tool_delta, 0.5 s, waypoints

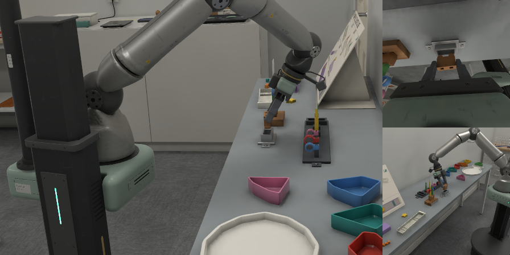R 191 503 1588, -47 88 10, -20 0 -98, 48. Base. Camera 582, -2 31 95, 100 7 0

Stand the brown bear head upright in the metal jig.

R507500512500500500490 B500500500
